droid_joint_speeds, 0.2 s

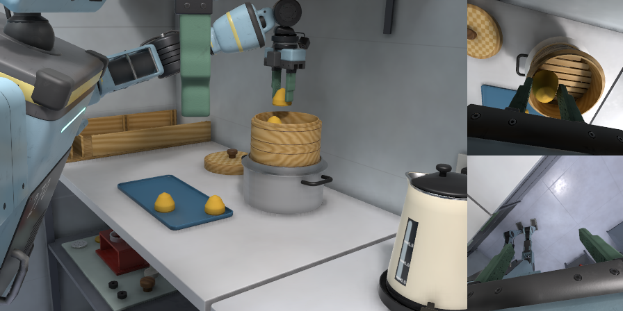R joints 21 125 38 106 -46 106 -144, 342 -362 412, 0 0 -100, 0 -100 0, 110. L joints 126 48 -78 53 84 -112 33, 583 485 267, 0 -1 -100, 48 -88 0, 42. Torso joints 427. Base. Camera 336 -792 477, 9 96 -28, 100 -9 2

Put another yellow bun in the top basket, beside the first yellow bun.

[0.01, 0.00, 0.00, 0.01, 0.01, 0.00, 0.01, 0.00, -0.06, -0.50, 0.00, -0.59, -0.13, 0.16, 0.15, 0.62, 0.000, 0.000, 0.000, 0.00]
